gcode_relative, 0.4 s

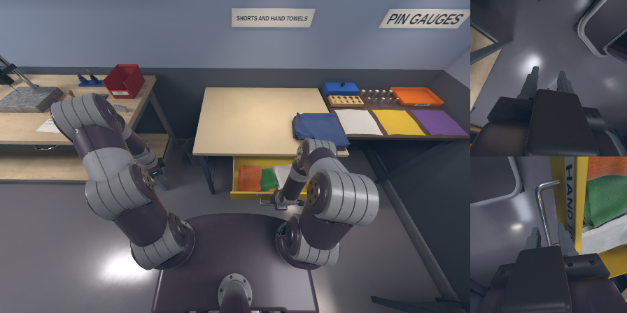R 283 -221 737, 19 0 -98, 98 0 19, 37. L 366 365 898, 1 0 -100, -87 -50 -1, 40. Base. Head 0 56. Camera 13 1 1594, 56 0 -83, 0 -100 0

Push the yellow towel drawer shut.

T1 G91 G1 X0.5 Y-0.3 Z-28.3 A-0.4 B-1.4 C0.5 S33.8
